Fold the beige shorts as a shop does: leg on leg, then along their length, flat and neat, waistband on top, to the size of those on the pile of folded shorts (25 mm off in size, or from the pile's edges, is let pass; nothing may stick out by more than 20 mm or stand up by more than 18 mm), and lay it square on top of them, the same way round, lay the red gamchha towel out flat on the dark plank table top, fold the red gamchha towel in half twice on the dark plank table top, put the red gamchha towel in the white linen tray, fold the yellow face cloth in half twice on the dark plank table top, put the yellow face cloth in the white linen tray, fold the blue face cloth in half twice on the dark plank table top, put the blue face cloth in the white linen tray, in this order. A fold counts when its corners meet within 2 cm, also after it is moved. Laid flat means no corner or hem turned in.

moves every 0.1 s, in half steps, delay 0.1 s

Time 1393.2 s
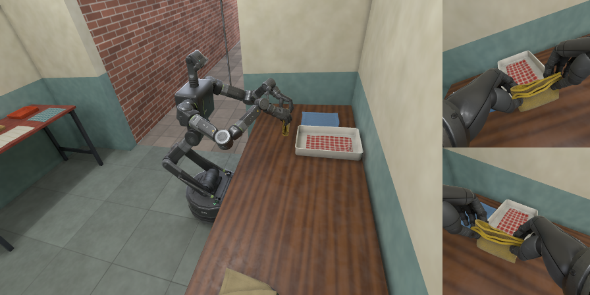C535 R577696579525591534594486469008t514535625i522557626m504558626r488549621l472551609e478687530 L584696602500591458406514531007t515465624i521442625m504443624r488448622l472446609e528700689

B557500500
B559499500
B559499501
B557500501
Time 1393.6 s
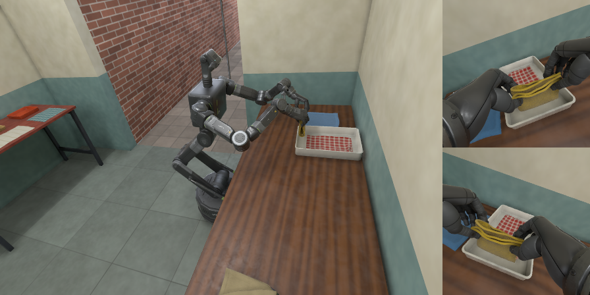C535 R601696571525591534594486469008t514535625i522557626m504558626r488549621l472551609e502687522 L608696594500591458406514530007t515465624i521442625m504443624r488448622l472446609e551700681

B554500500
B549500500
B544499500
B537499500
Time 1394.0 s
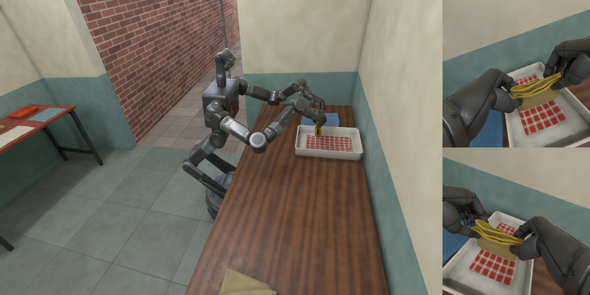C535 R623697564524591534594486470008t514535625i522557626m504558626r488549621l472551609e524687515 L630696587500591458406514530007t515465624i521442625m504443624r488448622l472446609e573700674

B529500500
B520500500
B510500500
hold
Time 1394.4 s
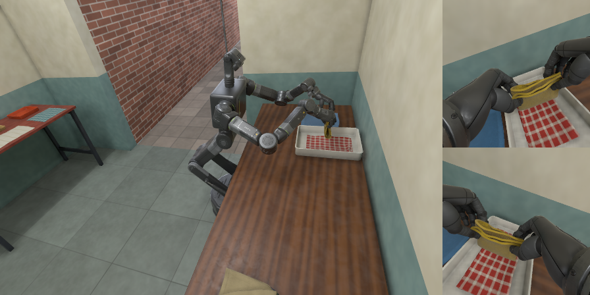C535 R634697561524591534594486470008t514535625i522557626m504558626r488549621l472551609e536687511 L640696584499591458406513530007t515465624i521442625m504443624r488448622l472446609e586700670

hold
hold
hold
hold
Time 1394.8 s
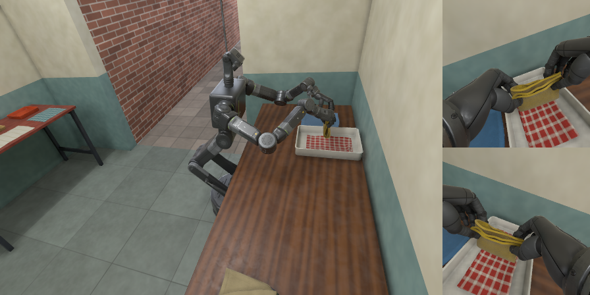C535 R633696561525591534594486470008t515535625i522557626m504558626r488549621l472551609e537687511 L639696584500591458406514530007t515465624i521442625m504443624r488448622l472446609e586700670

hold
hold
hold
hold
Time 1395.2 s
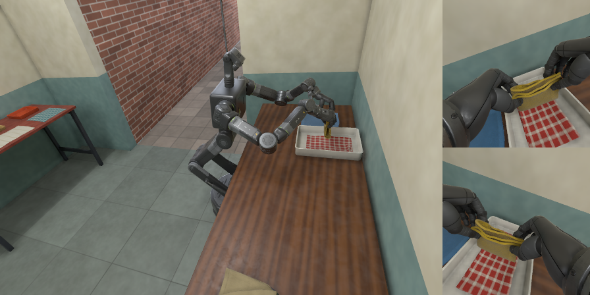C535 R633696561525591534594486470008t514535625i522557626m504558626r488549621l472551609e537687511 L640696584500591458406514530007t515465624i521442625m504443624r488448622l472446609e586700669

hold
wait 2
R506498498499500496500 L506498498499500496500
R517500494498500492500 L517500494498500492500
R529502491496500489500 L529504491496500489500
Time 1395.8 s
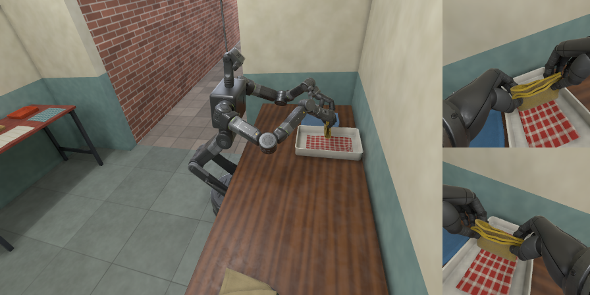C535 R634696560525590534594485470008t515535625i522557626m504558626r488549621l472551609e537687511 L640696584500591458406514530007t515465624i521442625m504443624r488448622l472446609e586700669

R538506488496500487500 L538506488496500487500
R540508487495500485500 L540508487495500485500
R540510487494500483500 L540510487494500483500
R538510488494500483500 L539512489494500483500m501503499
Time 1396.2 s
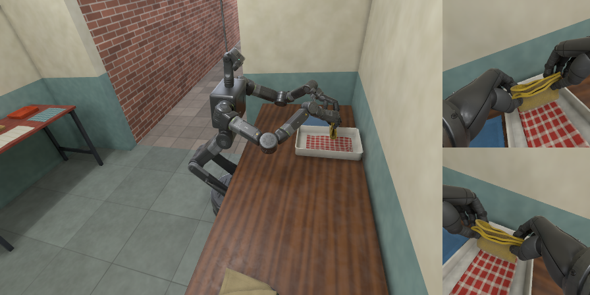C535 R641698558533589532593477470007t515535625i522557626m504558626r488549621l472551609e538688513 L648697581508589455407523530007t515464624i521441626m504442625r488448622l472446609e586701668

R536512488494500483500 L536512488494500483500
R532514489494500483500 L532512489494500483500
R532516489494502483500 L530516490494500483500
R530518490494502483500 L530520490494500483500
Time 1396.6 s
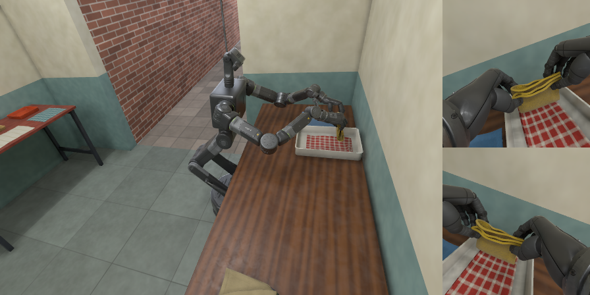C535 R649700555542586529589465472007t515535624i522557626m504558626r488549621l472551609e538691515 L656700578518586452411534529007t515464624i521441626m504442625r488448622l472446609e585703667

R529520491494500483500 L529522491494500483500
R527526491494500483500 L527524491494500483500
R525528492494500483500 L525526492494500483500
R525530492494500483500 L525532492494500483500
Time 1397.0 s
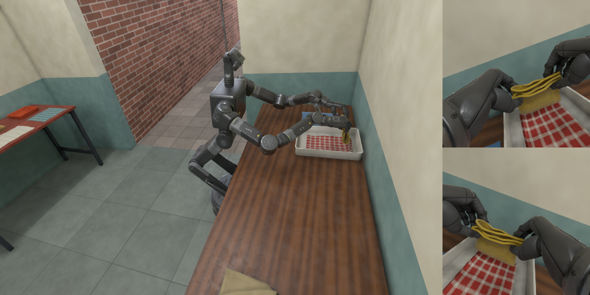C535 R656705553552582525585455473007t515535624i522557626m504558627r488549621l472551609e539695517 L662705576527582449415545528007t516464624i521441626m504442625r488448622l472446609e583706666

R523530493494500483500 L523532493494500483500
R517526494496500487500 L517526494496500487500
R511520496497502490500e500514513 L511520496496500489500
R506510498498502492500
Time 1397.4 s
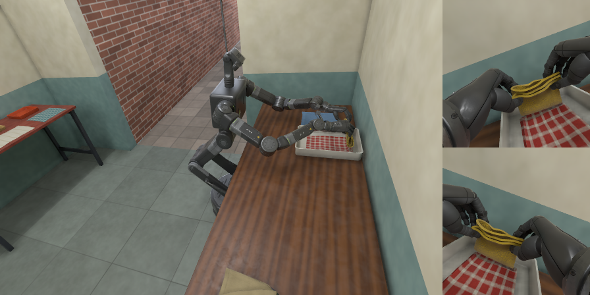C535 R661711552560577522580445475007t515536624i522557626m504558627r488549621l472551609e538700521 L667711575535577447421555526007t516463624i521440626m504442625r488448622l472446609e581709664

L500502500
hold
hold
hold
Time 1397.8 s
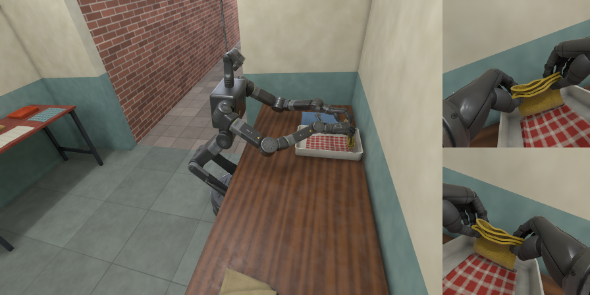C535 R662713551563575521578442475007t515536624i522557626m504558627r488549621l472551609e538701522 L668712574538575446422557526007t516463624i521440626m504442625r488448622l472446609e580710664

hold
Le506490506
Le516478518
Le523466526
Le524462528
Le523460526
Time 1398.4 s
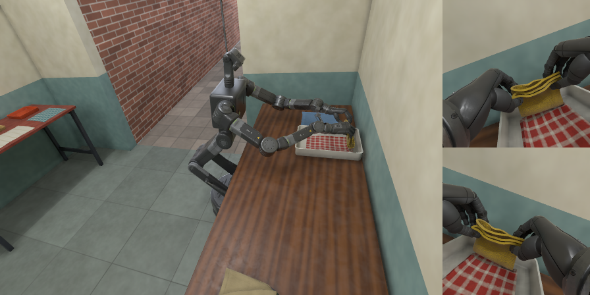C535 R662713551563575521578442475007t515536624i522557626m504558627r488549621l472551609e538701522 L668713574538575446422557526007t516463624i521440626m504442625r488448622l472446609e583707667

Le522458522
Le521460518
hold
hold
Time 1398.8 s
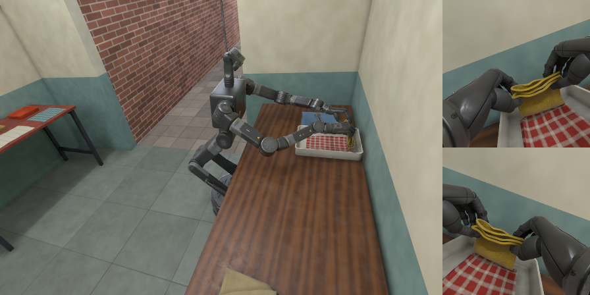C535 R662712551563575521578442475007t515536624i522557626m504558627r488549621l472551609e538701522 L668712574538575446422557526007t516463624i521440626m504442625r488448622l472446609e587699671

hold
hold
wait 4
R500504500502498499500 L502504499
R502510499 L504512499
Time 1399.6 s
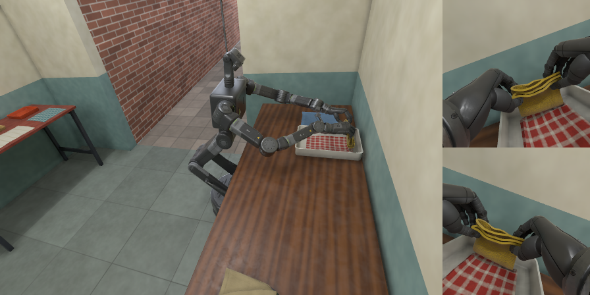C535 R662712551563575521578442475007t515536624i522557626m504558627r488549621l472551609e538701522 L668712574537575446422557526007t516463624i521440626m504442625r488448622l472446609e587698672

R502520499 L502522499500498500500
R496526501 L496526501
R485526505 L485526505497500499500
R473522509499500498500 L475522508497500497500e486524515
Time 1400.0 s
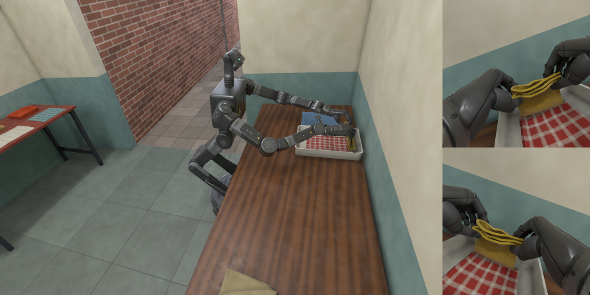C535 R662716551562575522578443475007t515536624i522557626m504558627r488549621l472551609e538702523 L669716574538575446422557525007t516463624i521440626m504442625r488448622l472446609e586700671

R468518511 L468518511499500496500e485526520
R465520509499500496500 L466518511
R470520510499500496500 L468520511499500498500
R471522509 L471522509499500496500
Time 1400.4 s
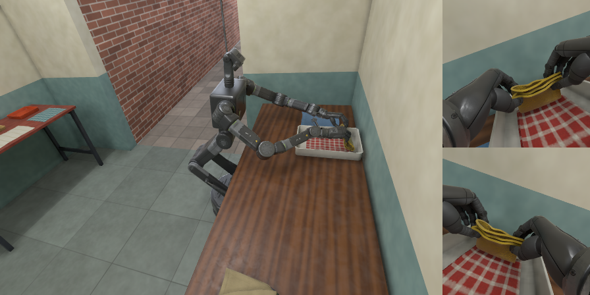C535 R657721553563574522577442475007t515536624i522557626m504558627r488549621l472551609e534708522 L664721576539574446423559525007t516463624i521440626m504442625r488448622l472446609e583706674

R473524509499500496500 L473524509499500496500
R473526509 L473526509499500496500
R475528508499500496500 L475526508499500496500
R477526507498500494500 L477526507499500496500
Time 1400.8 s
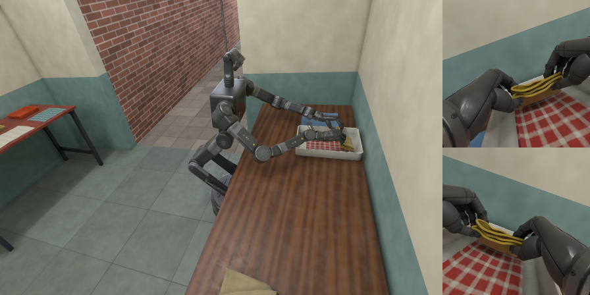C535 R652726554565573521576440476007t515536624i522557626m504558627r488549621l472551609e528715523 L659726578541573445424561524007t516463624i521440626m504442625r488448622l472446609e579712677

R481524506 L483522506499500496500
R487516504499500496500 L486516502499500496500
R492506502 L492508501
L496502501
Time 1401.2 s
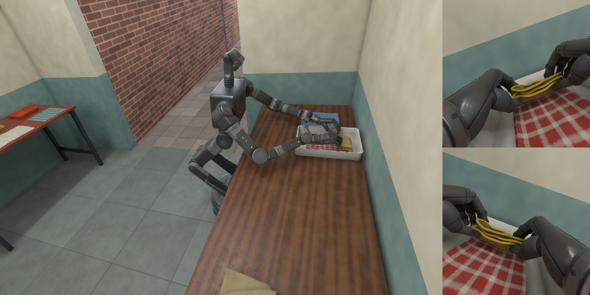C535 R649731555567571521574437476007t515536624i522557626m504558627r488549621l472551609e524720525 L656731579543572445426563524007t516463624i521440626m504442625r488448622l472446609e575717678

L498498501
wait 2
R498498501t501515496i499490497r500501500l500501500
Rt501508498i499494498m500496498r500505501l500504500
R500498500t500502499i499499498m500499498r500508500l500506500 Lt500490497i499509497m500502499r500498500l500498501
R500498500t500499500i500500499m500500499r500508500l501506500 Lt499498499i500503499m500499500r500494500l500494501
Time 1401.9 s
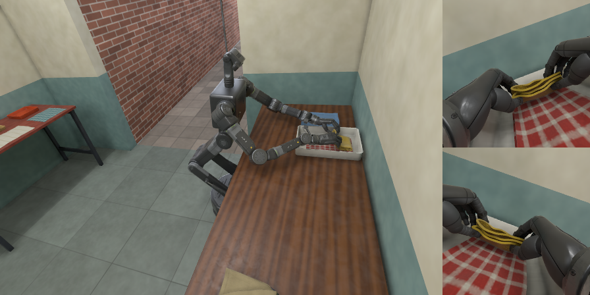C535 R648731556567571521574437476008t515536625i521558627m504559627r488551621l472553609e524720525 L655731579543571445426563524007t516463624i521440626m504442625r488448622l472446609e574718678

Rt500497500i500503499m500502499r500508500l500506500 L498498501t499504500i500499499m500497500r500492500l500493500
R499500503i500501499m500501499r500504500l500506500 L498498501499502498500i500500499r500493500l500494500
Rt500496499i499504499m500504498r500506500l500508500 Lt499506500i500497499m500495500r500493500l500493500
R498498501t500496499m500504498r500504500 Lt499505500m500497500l500495500
